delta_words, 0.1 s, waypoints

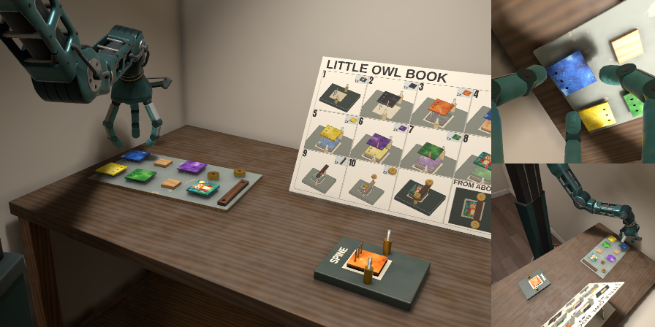R -253 417 1134, 0 100 -1, 14 -1 -99, 63, tips 0 -40 153, 34 20 152, -35 20 152. Base. Camera 1330, 1 39 92, 100 -2 0

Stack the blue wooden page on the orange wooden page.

R left 5 down 13 away 2 tipaway 0 close 1i500500500m500500500 B500500500
